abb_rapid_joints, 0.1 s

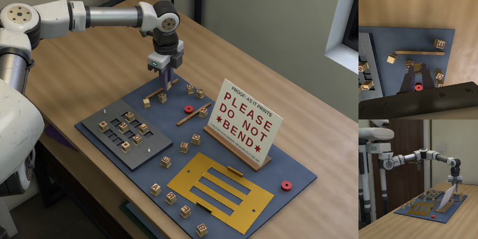R joints -45 103 103 85 76 79 -130, 817 41 65, 0 0 -100, 100 6 0, 16. Torso joints 599. Base. Camera -46 -636 1036, 56 41 -72, 59 -81 0
MoveAbsJ [-45.3,102.6,102.5,85.1,76.2,79.0,-130.4], vmax, fine, tool0;
g_MoveTo 15.8;
Set_torso [598.8];
Set_base [0.0,0.0,0.0];

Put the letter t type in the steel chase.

MoveAbsJ [-53.7,105.1,100.9,97.6,75.8,77.8,-129.7], vmax, fine, tool0;
g_MoveTo 0.0;
Set_base [0.2,0.0,0.0];
